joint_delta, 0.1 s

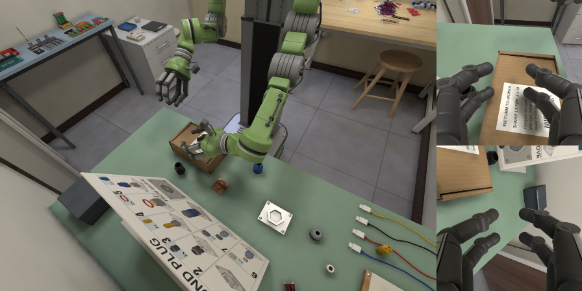R joints -19 -51 75 92 10 -73 45, 532 -89 171, 81 10 -58, 59 -16 79, 25, tips 18 -20 146, 18 20 147, -18 21 147, -18 -21 147. L joints 9 16 42 34 102 -119 39, 599 53 97, 3 -88 -47, -100 -4 0, 40, tips 18 28 147, 18 -28 147, -18 -28 146, -18 28 147. Torso joints 655. Base. Camera 876 396 626, -46 -39 -80, -55 83 -8

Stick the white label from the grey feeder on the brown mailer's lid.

R500501500499500500500500t500500500i500500500m500500500r500500500 L498505485497491514482501t500500500i500499501m500500500r500500500 B500500500
